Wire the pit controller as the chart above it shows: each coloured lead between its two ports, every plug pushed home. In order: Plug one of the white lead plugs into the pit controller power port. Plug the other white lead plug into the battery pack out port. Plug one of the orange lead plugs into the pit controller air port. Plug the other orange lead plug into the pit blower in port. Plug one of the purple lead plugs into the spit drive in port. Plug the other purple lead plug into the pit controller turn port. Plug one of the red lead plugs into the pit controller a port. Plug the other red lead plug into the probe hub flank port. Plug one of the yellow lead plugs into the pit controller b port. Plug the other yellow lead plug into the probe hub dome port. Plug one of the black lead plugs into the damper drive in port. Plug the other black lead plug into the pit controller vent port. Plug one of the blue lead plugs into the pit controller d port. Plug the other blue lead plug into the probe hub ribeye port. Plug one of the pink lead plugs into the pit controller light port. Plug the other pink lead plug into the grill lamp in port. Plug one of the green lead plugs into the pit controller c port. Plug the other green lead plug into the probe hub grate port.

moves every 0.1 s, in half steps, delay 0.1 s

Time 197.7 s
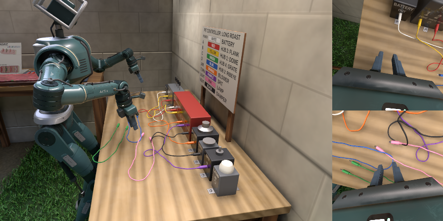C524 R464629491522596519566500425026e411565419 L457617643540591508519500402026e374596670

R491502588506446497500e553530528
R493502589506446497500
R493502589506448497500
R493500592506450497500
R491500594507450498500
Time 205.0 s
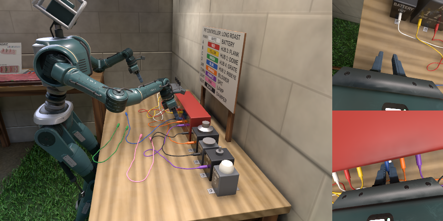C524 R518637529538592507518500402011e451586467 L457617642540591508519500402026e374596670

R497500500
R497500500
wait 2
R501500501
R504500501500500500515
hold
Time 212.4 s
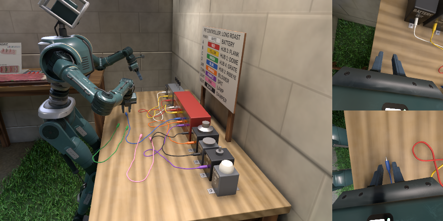C524 R441643563488591539595500530026e437590467 L454617660540591508519500402026e371596688

R500514500
hold
hold
R500500500500502500474
hold
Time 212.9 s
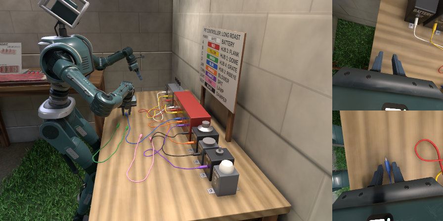C524 R441646563488591539595500530026e436592467 L454617660540591508519500402026e371596688

hold
hold
hold
hold
hold
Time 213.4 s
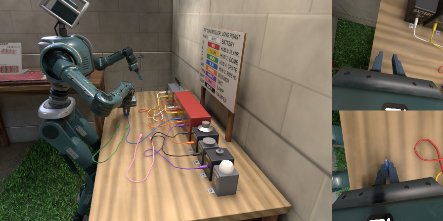C524 R441646563488591539596500530010e436592467 L454617660540591508519500402026e371596687

hold
R500482500
R501462501500502500500
R503438503500514500500
R509424508500528500500
R526440525500542500500
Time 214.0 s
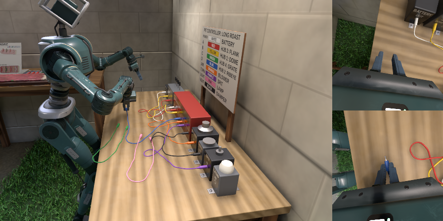C524 R442636563491591540597500522010e437589467 L454617660540591508519500402026e371596687

R548468542500552500500
R560488553500556500500e528506554
R561496555500558500500e529506560
R557500554500560500500
R557500554500560500500
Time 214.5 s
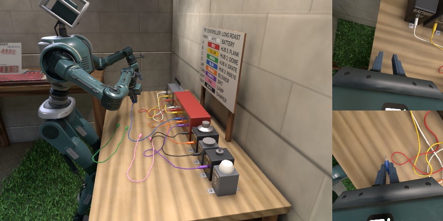C524 R457630576513591538595500468010e445589481 L454617660540591508519500402026e371596687

R555500552500560500500
R555500552500560500500
R555498552500558500500
R557498554501556499500
R558500555501556499500
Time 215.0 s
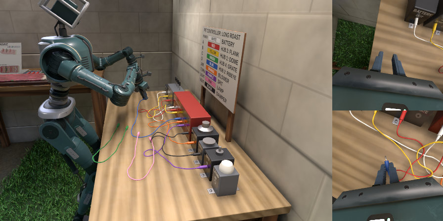C524 R470630589529592528568500427010e448592498 L454617660540591508519500402026e371596688

R561500555500554500500
R564500558500552500500
R567504557500548500500
R567520549500538497500
R565534536500528497500
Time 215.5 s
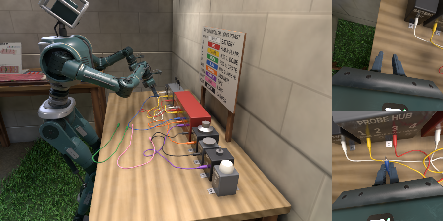C524 R488631604538592511527500404010e449590523 L454617660540591508519500402026e371596688

R552536521501514499500
R534526510
R519514504
R506504500500500500500
hold
